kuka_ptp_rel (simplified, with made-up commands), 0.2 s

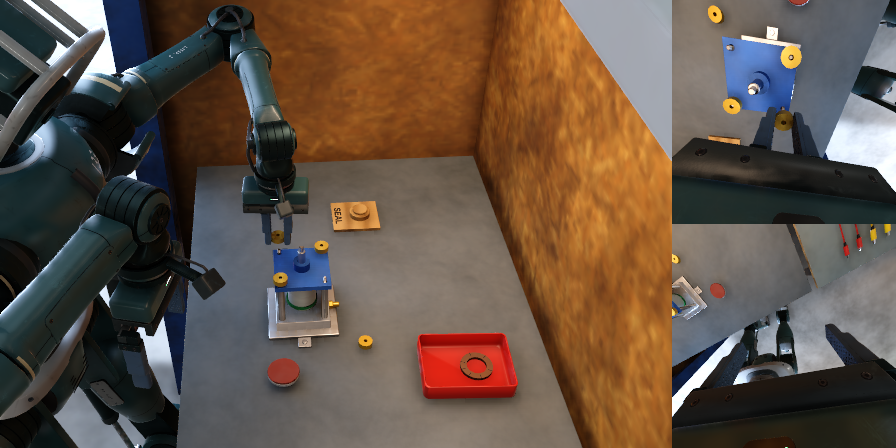R joints 132 53 -95 125 -53 99 -106, 299 -186 366, 0 0 -100, 0 -100 0, 110. L joints 107 63 -110 130 -87 82 166, 342 236 170, 0 1 -100, -99 -17 0, 23. Torso joints 448. Base. Camera 610 -768 1105, -12 74 -66, 98 17 2

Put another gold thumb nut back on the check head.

R: PTP_REL {A1 -0.03, A2 0.07, A3 -0.02, A4 0.00, A5 -0.04, A6 0.01, A7 -0.07}
L: PTP_REL {A1 0.61, A2 -0.14, A3 -0.78, A4 -0.20, A5 0.28, A6 -0.49, A7 1.19}
L: GRIP(0.3)
